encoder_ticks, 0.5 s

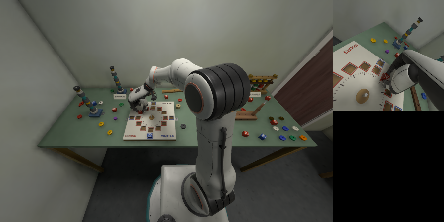R joints -23 18 103 28 61 -110, 517 339 821, 0 0 -100, 0 100 0, 9, tips 22 46 176, 22 87 178, 10 65 89, -14 61 80, -31 60 72. Torso joints 347. Base. Head 0 50. Camera 18 157 1409, 64 0 -77, 0 -100 0
1785,2255,3220,2371,2740,800,9,22,46,176,22,87,178,10,65,89,-14,61,80,-31,60,72,347,0,0,2048,2047,2617

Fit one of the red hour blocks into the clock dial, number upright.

1785,2254,3220,2371,2740,800,11,22,44,176,22,90,178,10,65,89,-15,62,79,-30,59,72,348,0,0,2048,2049,2618
